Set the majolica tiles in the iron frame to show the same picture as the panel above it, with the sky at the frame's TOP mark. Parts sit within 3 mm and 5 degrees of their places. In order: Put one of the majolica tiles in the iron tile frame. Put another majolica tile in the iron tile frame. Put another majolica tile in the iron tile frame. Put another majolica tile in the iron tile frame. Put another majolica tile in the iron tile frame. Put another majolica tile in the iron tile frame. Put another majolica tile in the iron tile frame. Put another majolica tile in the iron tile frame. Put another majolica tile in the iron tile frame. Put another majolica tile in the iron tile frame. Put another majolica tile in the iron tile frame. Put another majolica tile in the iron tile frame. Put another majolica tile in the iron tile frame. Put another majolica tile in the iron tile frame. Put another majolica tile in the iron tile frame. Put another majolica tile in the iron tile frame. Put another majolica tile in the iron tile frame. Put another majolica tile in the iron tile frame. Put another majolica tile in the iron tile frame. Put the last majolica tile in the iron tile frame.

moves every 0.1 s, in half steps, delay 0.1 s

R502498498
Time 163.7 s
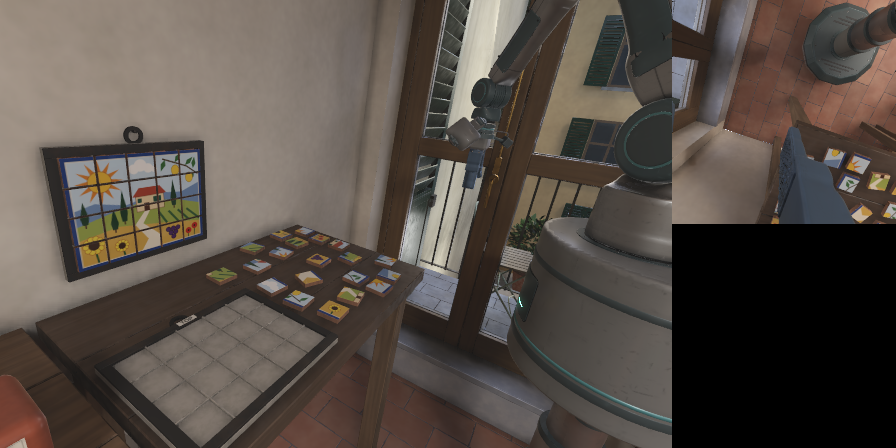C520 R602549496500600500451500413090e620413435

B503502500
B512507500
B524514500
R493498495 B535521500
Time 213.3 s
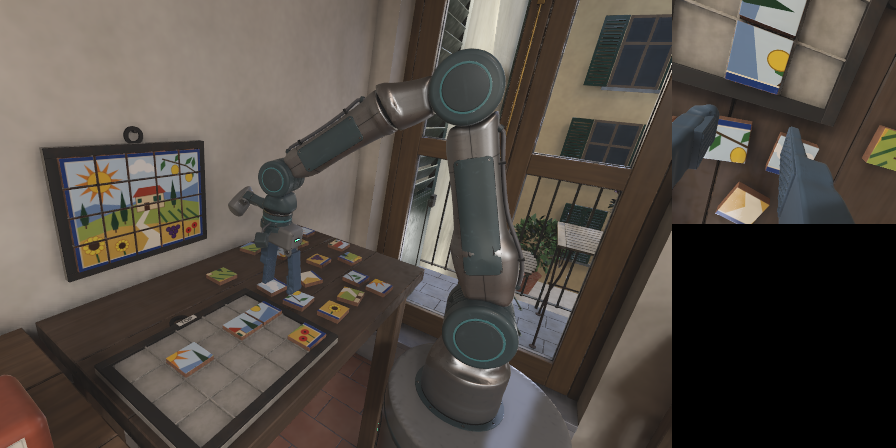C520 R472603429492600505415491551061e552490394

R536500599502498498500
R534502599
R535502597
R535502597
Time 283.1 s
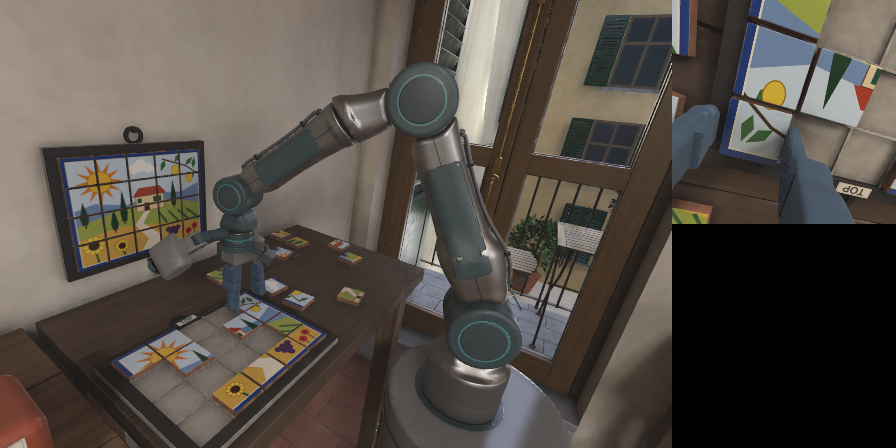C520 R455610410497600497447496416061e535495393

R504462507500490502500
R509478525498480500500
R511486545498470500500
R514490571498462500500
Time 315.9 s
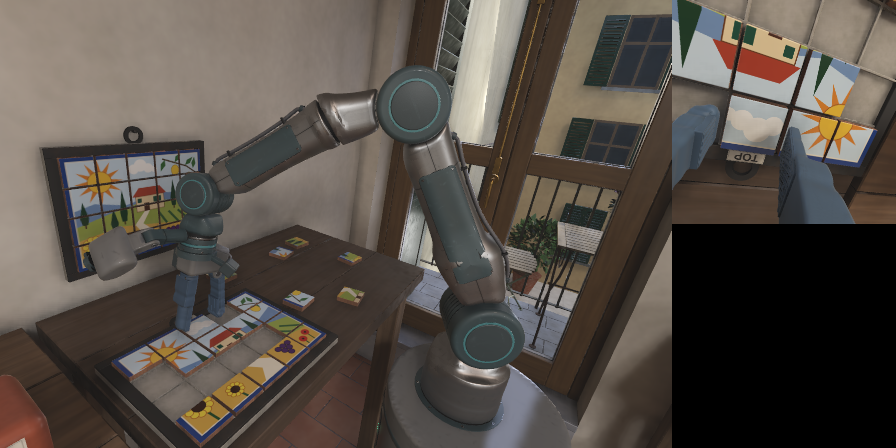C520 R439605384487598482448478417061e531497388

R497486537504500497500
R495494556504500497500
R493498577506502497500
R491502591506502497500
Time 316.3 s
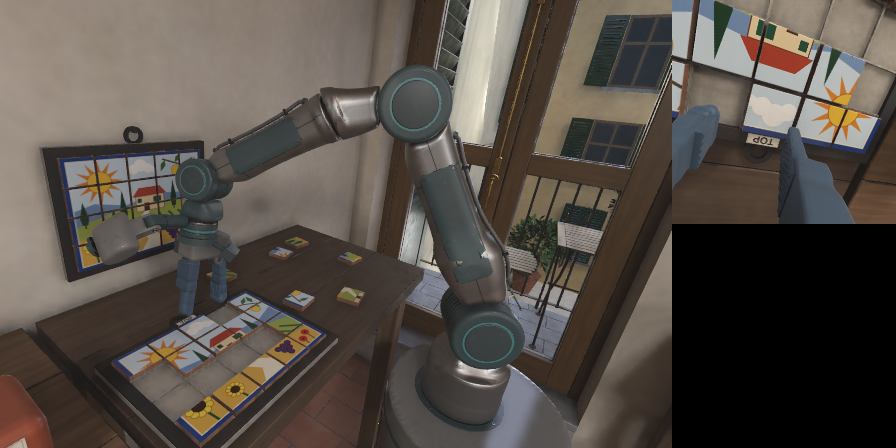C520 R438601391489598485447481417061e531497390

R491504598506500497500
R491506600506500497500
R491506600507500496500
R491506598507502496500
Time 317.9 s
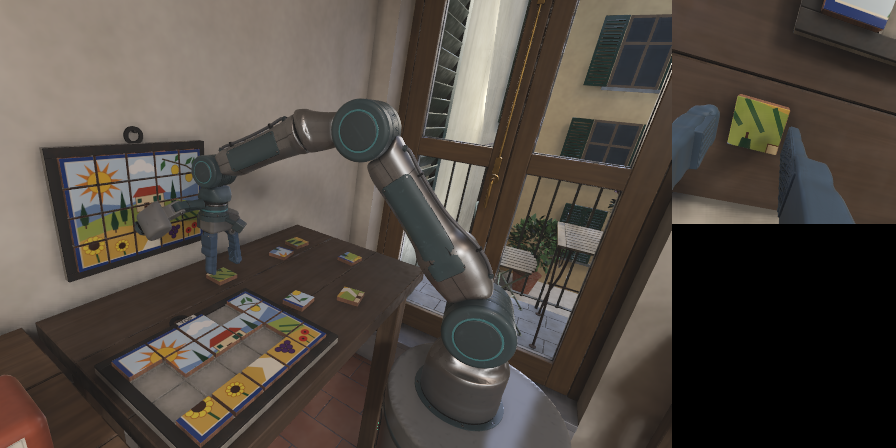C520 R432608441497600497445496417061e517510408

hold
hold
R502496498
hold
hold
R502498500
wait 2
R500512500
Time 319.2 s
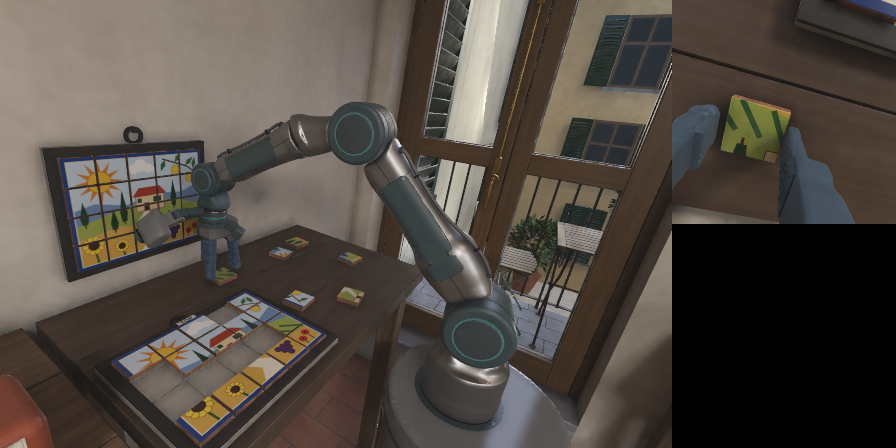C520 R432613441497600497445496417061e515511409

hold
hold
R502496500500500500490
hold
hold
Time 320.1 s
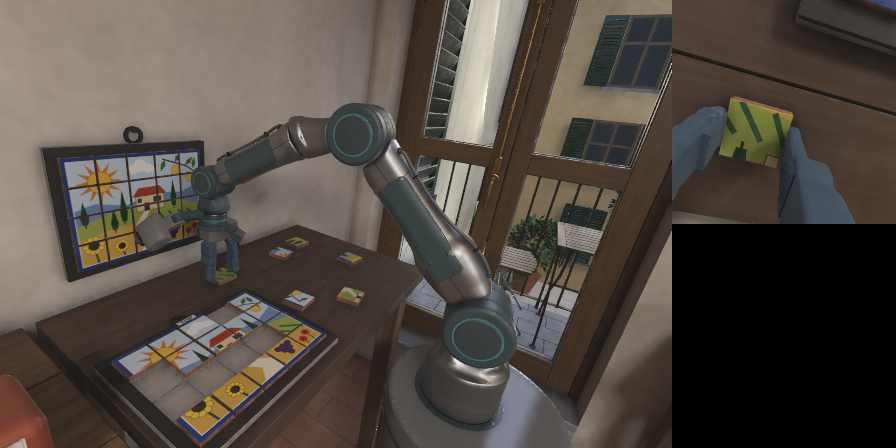C520 R432614441497600497445496417054e514512409

R507450493
R511470486502498500500
R522486469502498498500
R535490450502500498500
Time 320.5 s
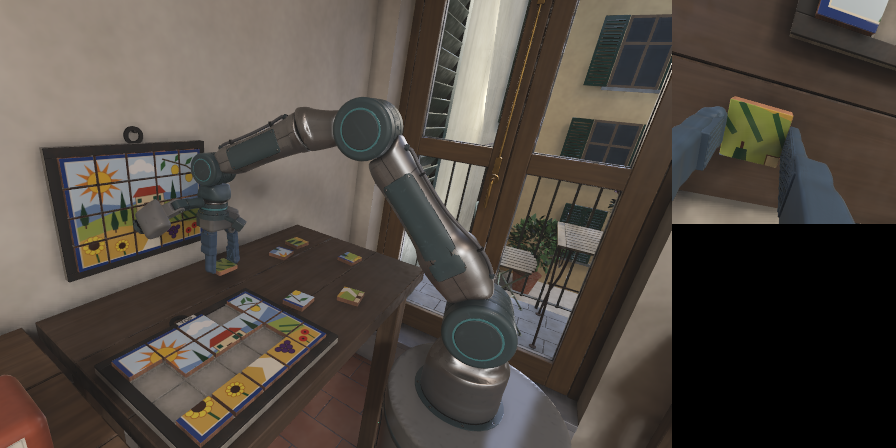C520 R433606440497600498445496417054e517509407

R549492429504500497500
R559492415
R563494408
R564494410502500498500
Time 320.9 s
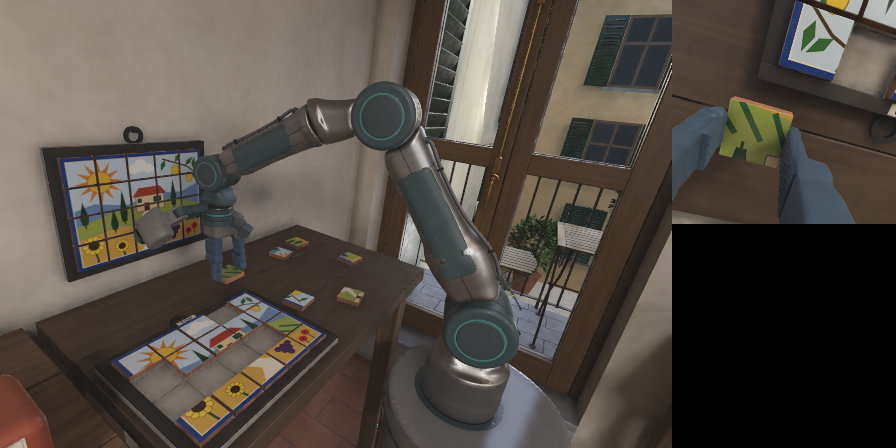C520 R442605426498600500445499416054e525502400

R564496410
R563496408501498496500
R563496408501498496500
R562494408
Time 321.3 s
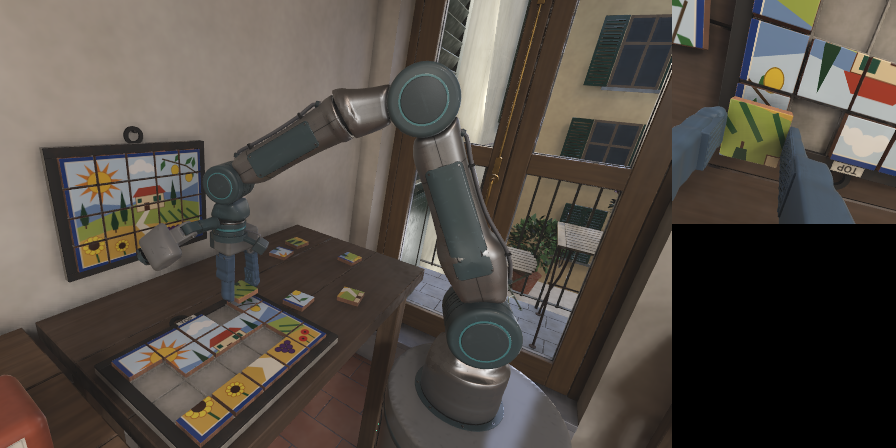C520 R454605408499600501446501416054e537495391

R562496412502500498500
R559498417
R549500429502500498500
R540502443
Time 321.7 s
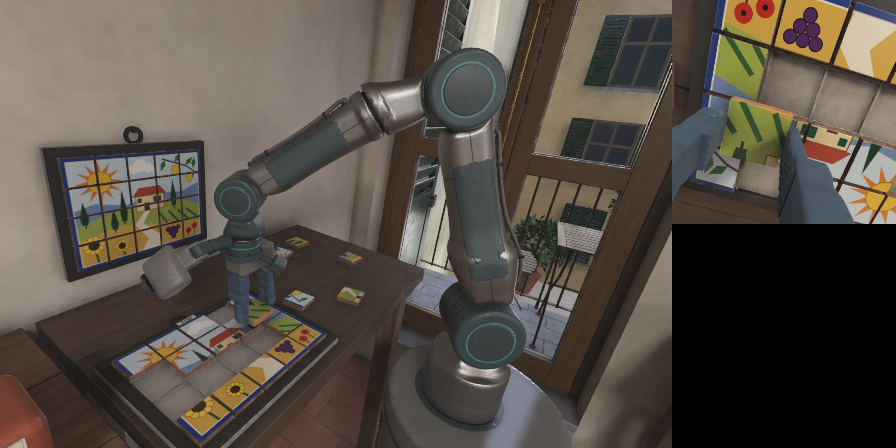C520 R467605390500600504446503416054e547490384

R528504464502498498500
R517504480
R508504490500500498500
hold
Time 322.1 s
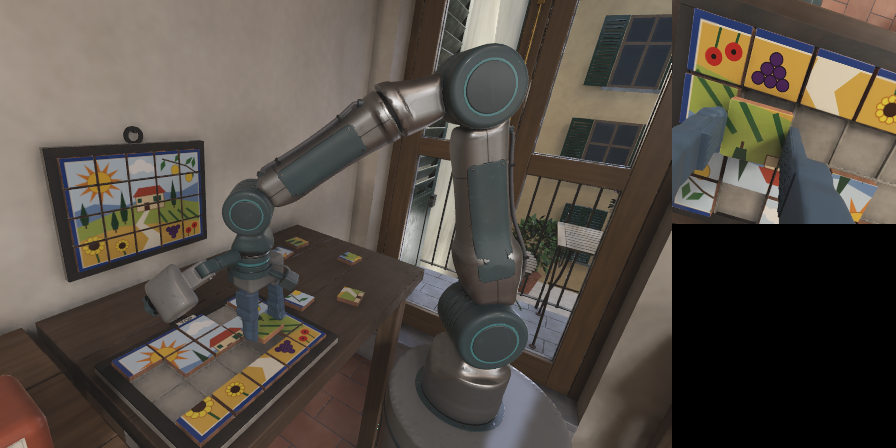C520 R472606381502600505447505415054e550489382

hold
hold
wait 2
R502508502502500502500
R504518501
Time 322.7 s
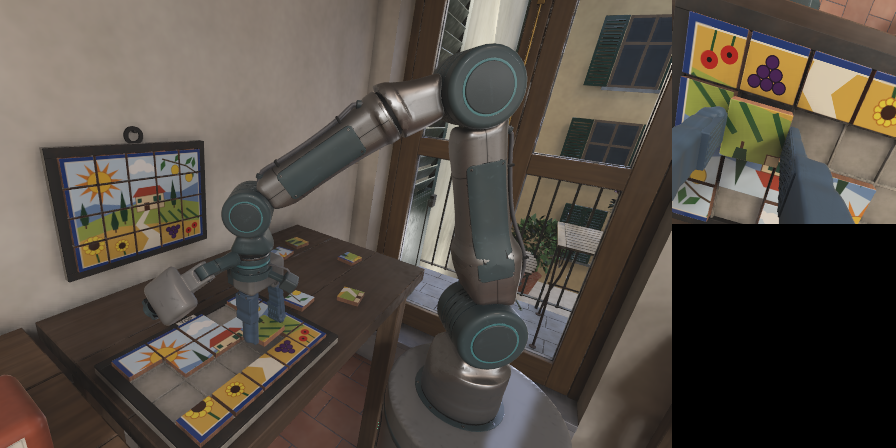C520 R472606381502600504446505416054e550490382

R504520501502498502500
R502512502
R502508500
R500504500
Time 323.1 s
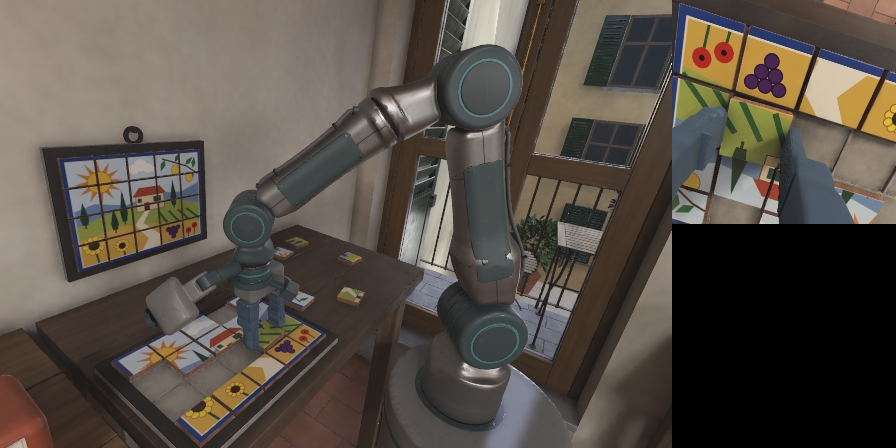C520 R473610381501600506447506415054e548490382

R502502500
hold
R502498500
hold
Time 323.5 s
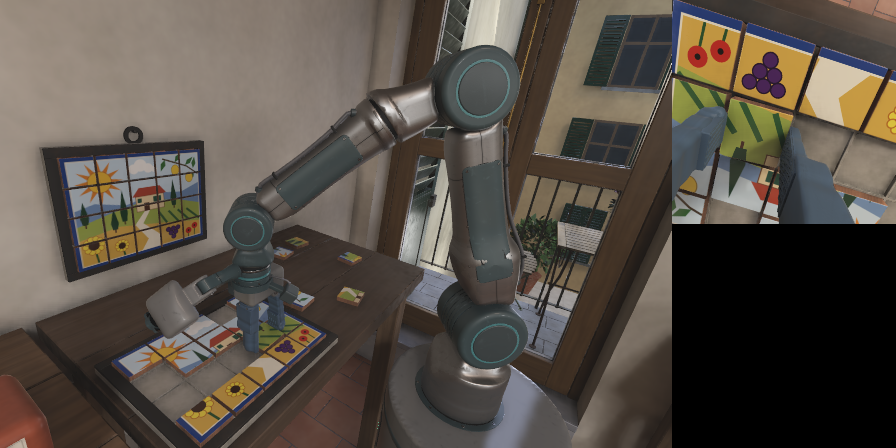C520 R473611381501600506447506415054e548490381

R502496500498500500510
R502498500498500500506
R502498500500500502500
hold
hold
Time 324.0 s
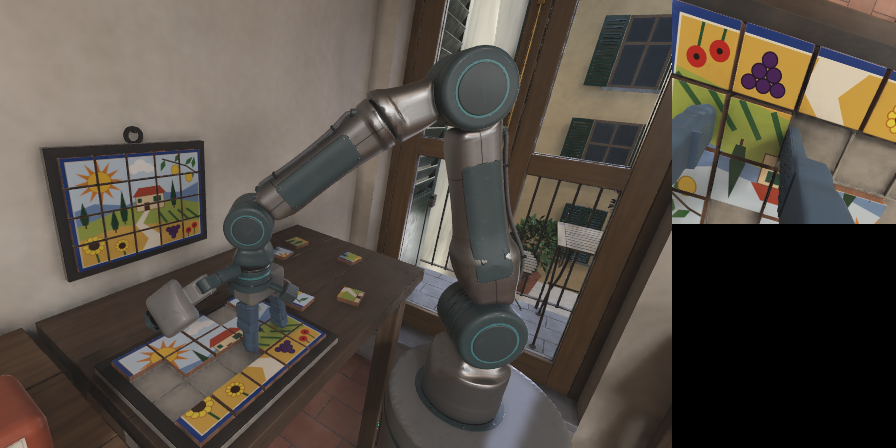C520 R472611381501600506447505415064e548490382

hold
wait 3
R502474500
R502452500
R507452503498498500500
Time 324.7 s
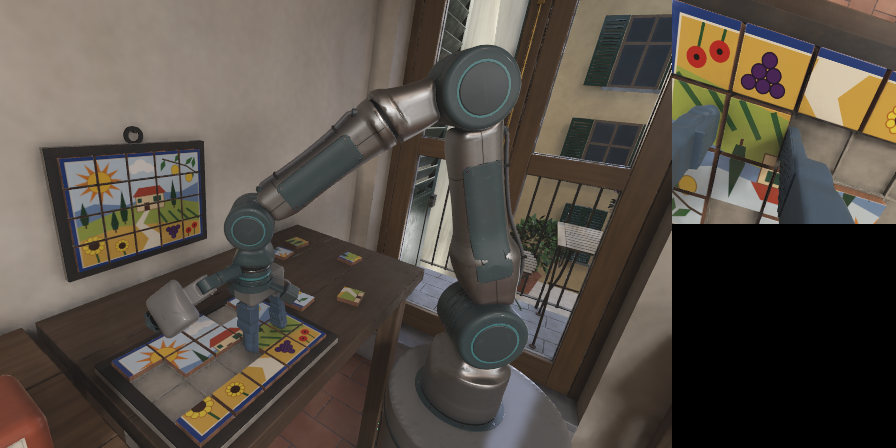C520 R472610380501600506447505415060e549490381

R514470511496496501500
R526484528494494501500
R541490543494494503500
R556494558494494503500
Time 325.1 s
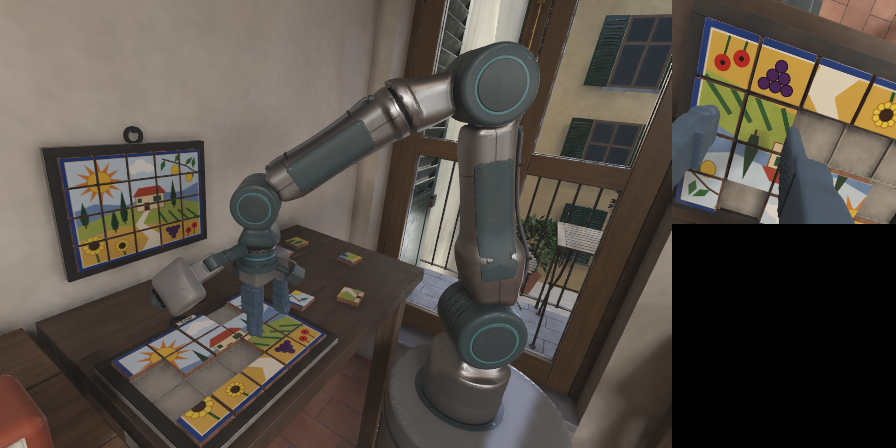C520 R475603383500600504449503414060e555488383

R566498568496494503500
R570500576496494501500
R570502576496494501500
R570502576496494501500
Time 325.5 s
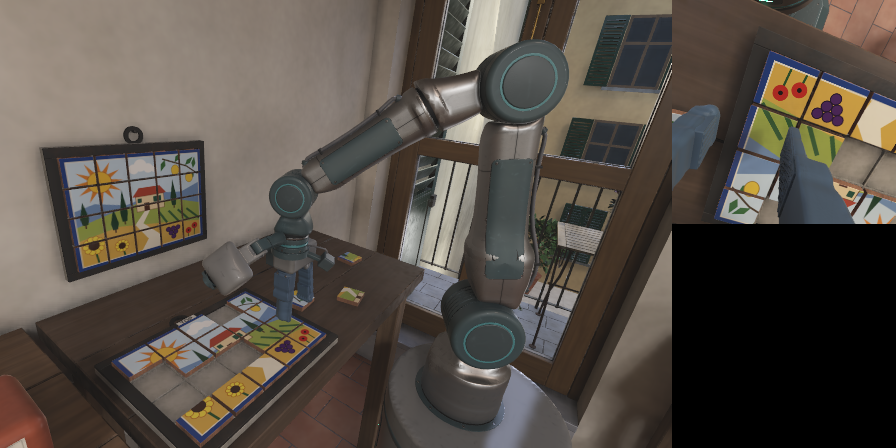C520 R487603396498600500453499412060e567486385

R572502574496494501500
R572502574498494500500
R570504574498494500500
R568504574498494500500
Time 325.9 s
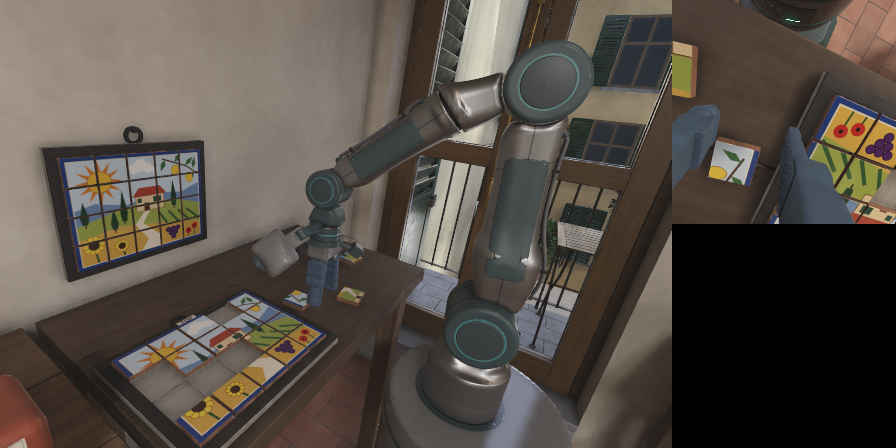C520 R501604411496600496457494410060e576486384

R567506572496494501500
R557508562496494501500
R546510550498494498500
R531510533498494498500
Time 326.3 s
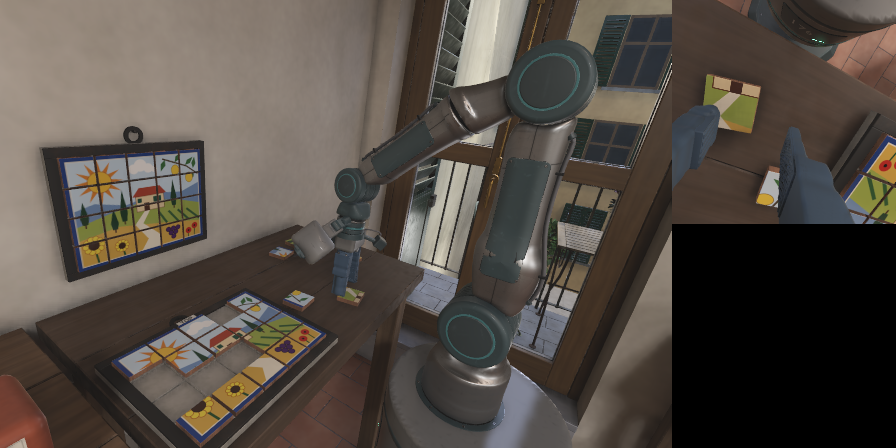C520 R514605426495600492461490408060e577486383

R520510519498494500500
R512506508
R507502503
R502500500
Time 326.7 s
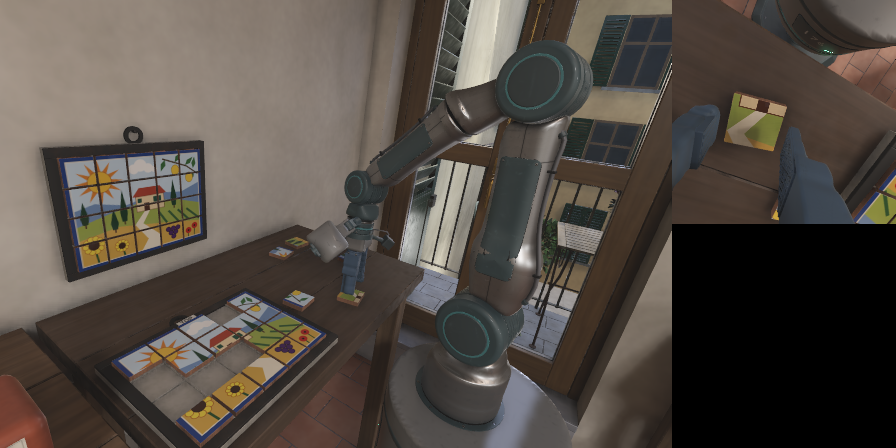C520 R518607431495599489465488407060e576486385

hold
hold
hold
R500512500500498500500
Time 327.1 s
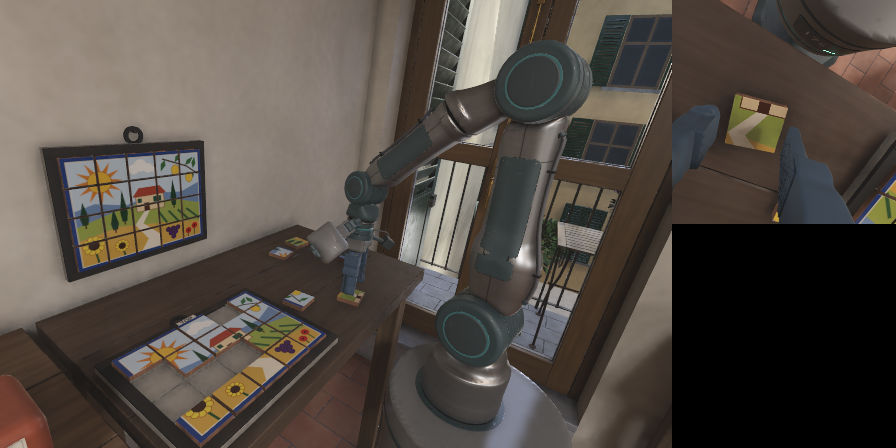C520 R519608431495599490465489407060e576486385

R500526500
R502532498
R502524498
R504512497
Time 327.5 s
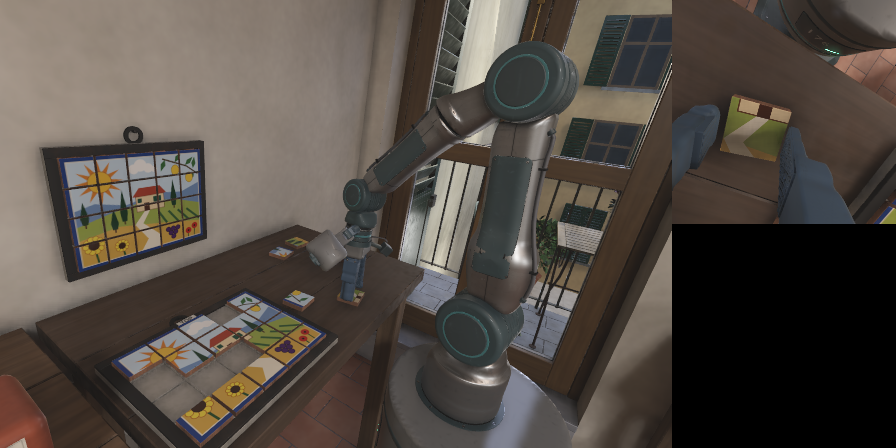C520 R518613431495599490465489407060e573486388

R502502500500500500490
hold
hold
hold
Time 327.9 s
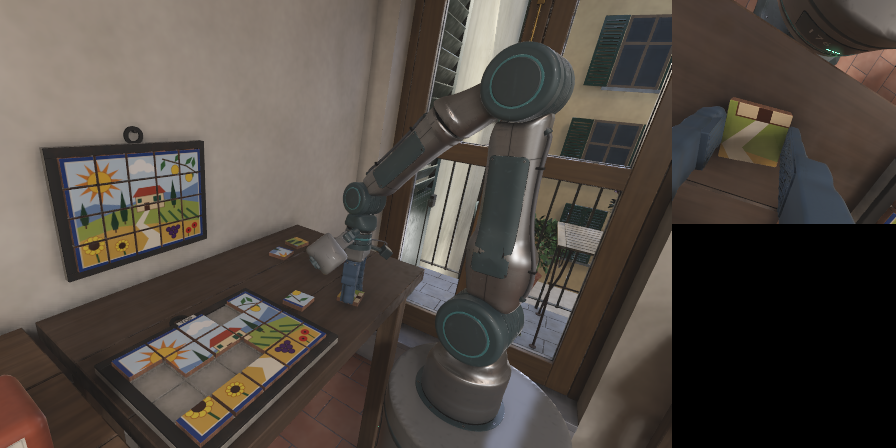C520 R519614431495599490465489407055e572486389

R502494498
R500470498500500500495
R500448498
R499452494500494500500
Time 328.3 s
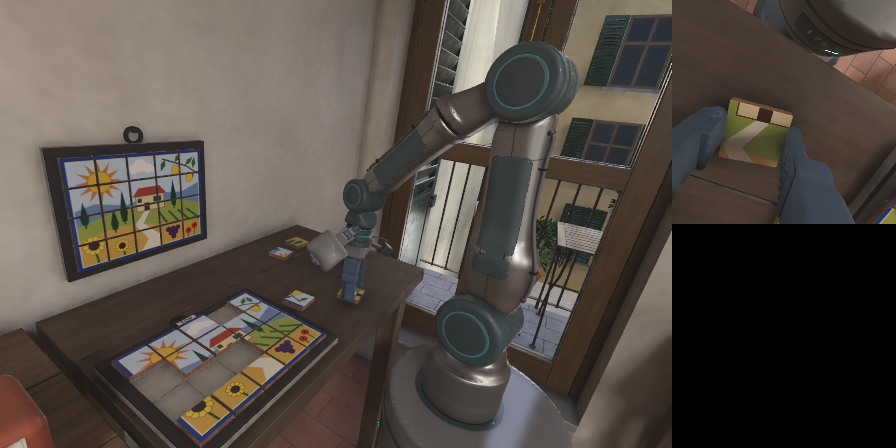C520 R518610431495599490465489407055e573486387

R495472485500486500500
R484486471498470500500
R477490454498456500500
R473492446498440500500
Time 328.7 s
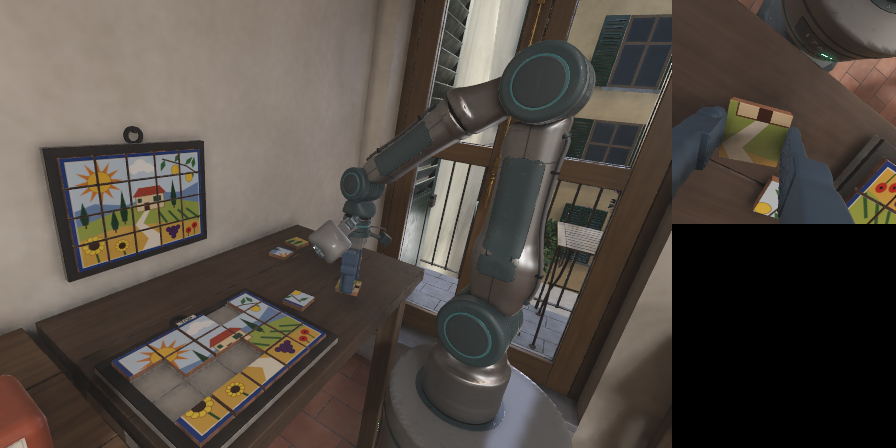C520 R516605427497599489479488403054e576486384

R475494444496430501500
R473494446496424499500
R474496448496424499500
R472496450496424499500
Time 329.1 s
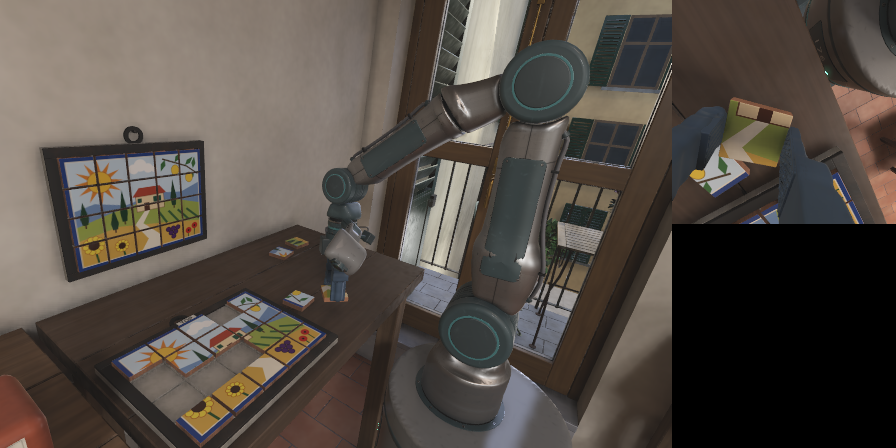C520 R510604416504599488528487405054e575486384

R472496452496424499500
R471494455496424499500
R469496457498424498500
R468496461498424498500
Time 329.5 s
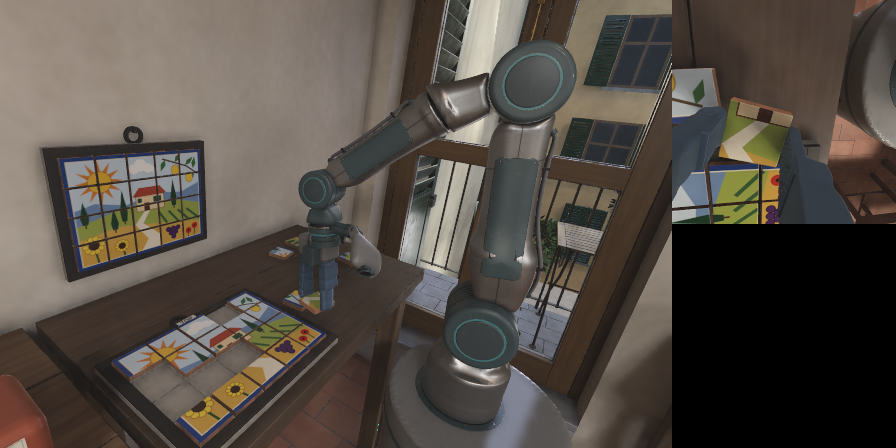C520 R504604406512599490574484434054e570486386

R466496462498424498500
R464496462498426498500
R462496461500426498500
R458496463500424498500
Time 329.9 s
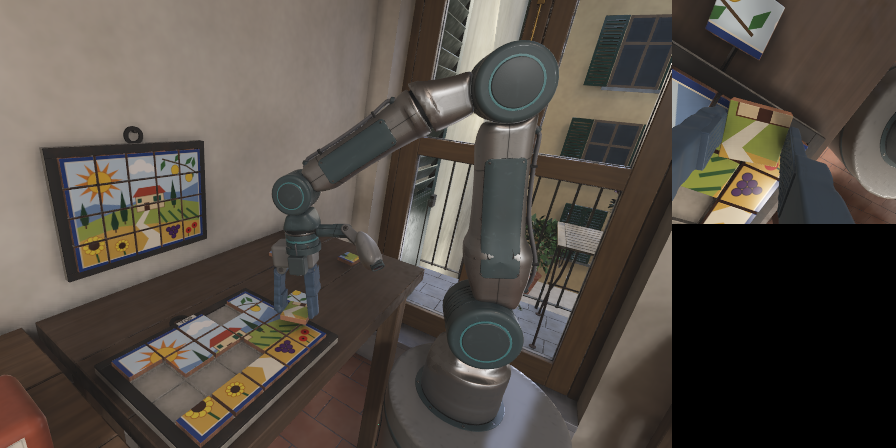C520 R497603398517598497597482482054e564487386

R454496464500424498500
R452496465500424498500
R450496463500424498500
R450496461500424498500
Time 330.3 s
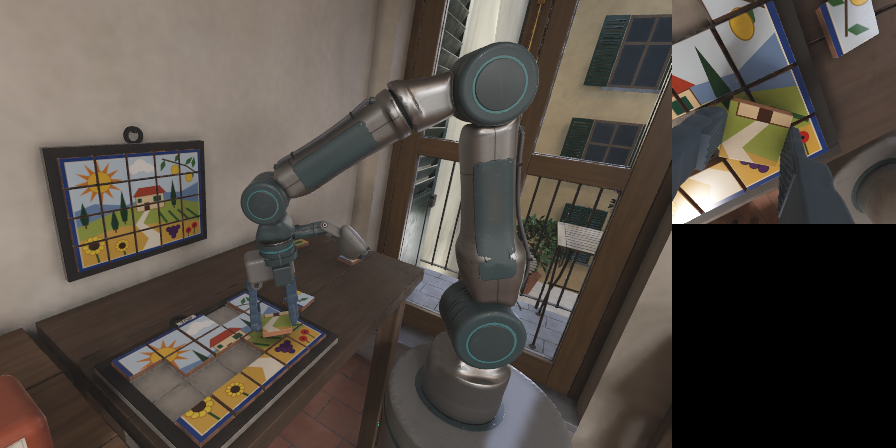C520 R487603391519598507592480535054e555488384

R448498461502426500500
R450500461502436502500
R456502464500448502500
R470502473500464500500
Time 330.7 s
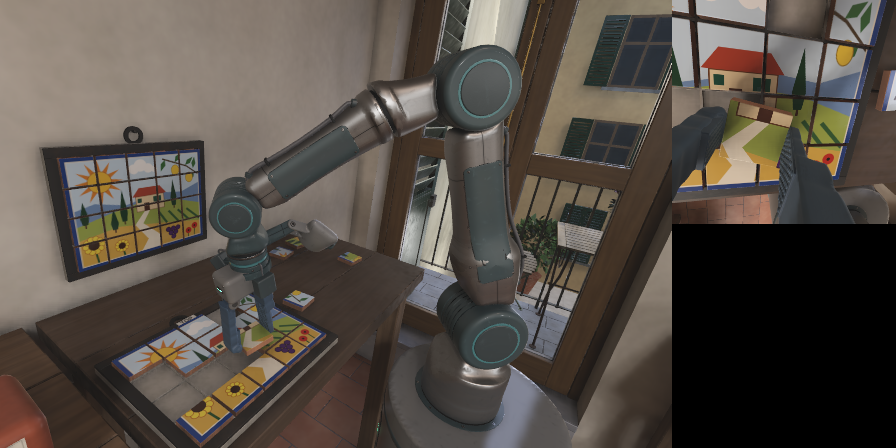C520 R476603382514598517564478574054e548490381

R483504485500478500500
R493502493500490502500
R498500498498496502500
hold
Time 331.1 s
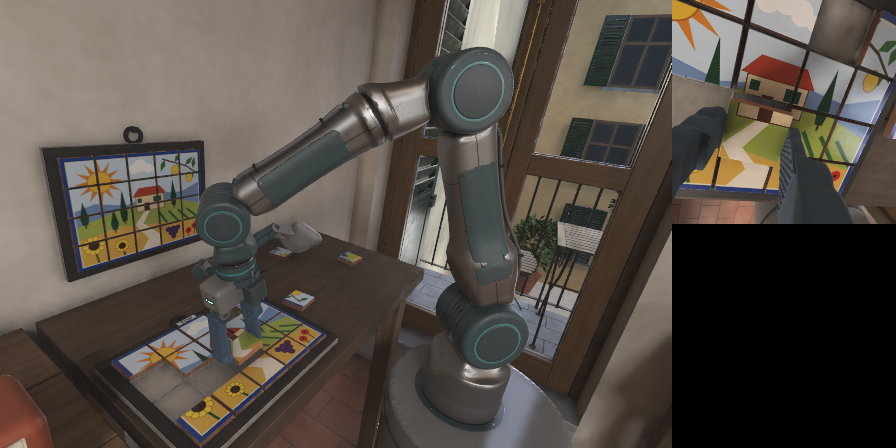C520 R472604379512597519552478582054e544491379

hold
R502498500
hold
hold
R502508502
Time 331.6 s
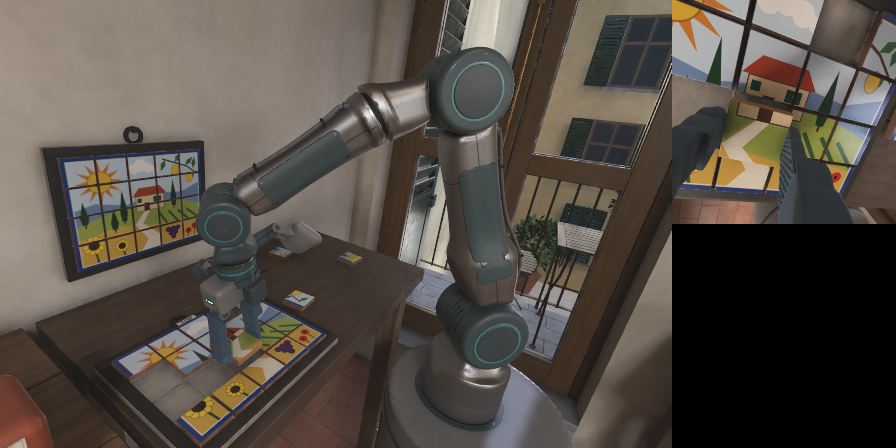C520 R472604379511598518552478582054e544491379

R502518502
R502520502
R502514502
R504508501
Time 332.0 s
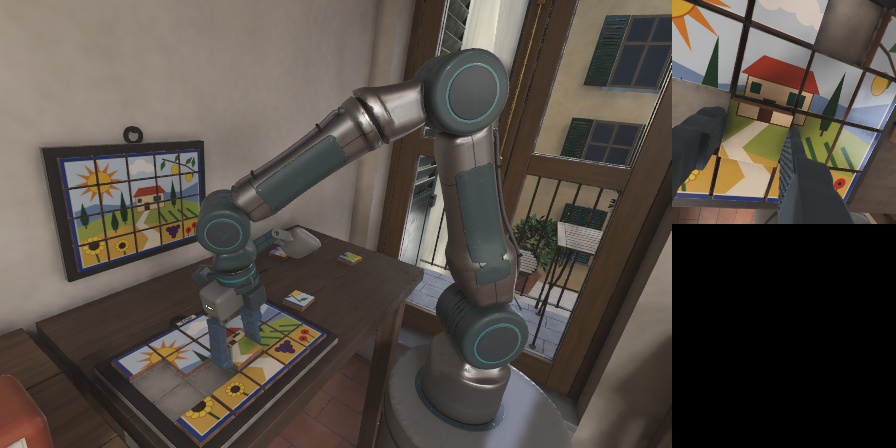C520 R472608379511598518552478582054e543492378

R504504499
R502502500
hold
hold
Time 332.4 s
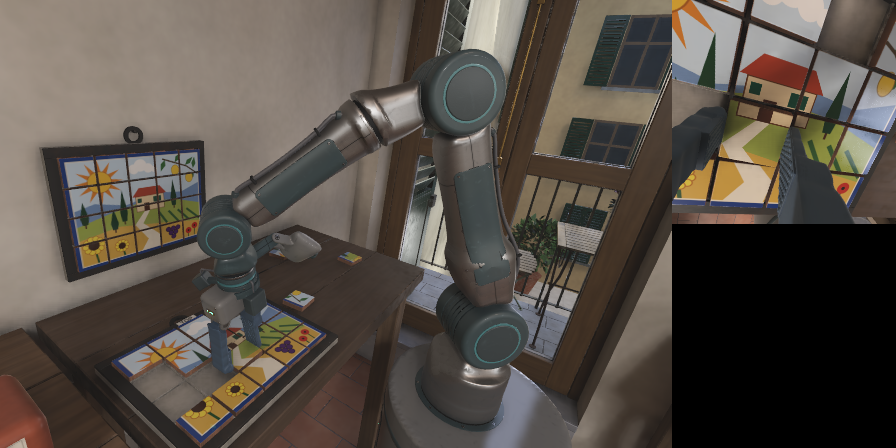C520 R472609380511598518552478582054e542492378

R502496500500500500500
hold
R502498500500500500510
R502498500500500500506
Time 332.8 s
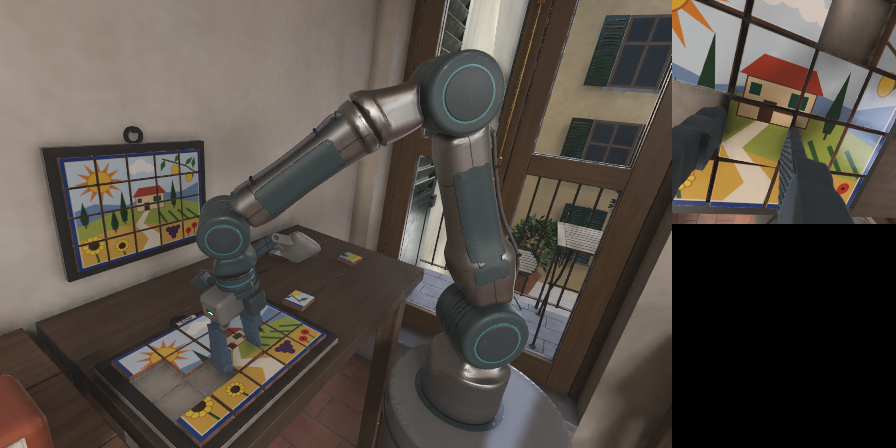C520 R472609380512598519552478583054e542492378

hold
hold
hold
R502496500
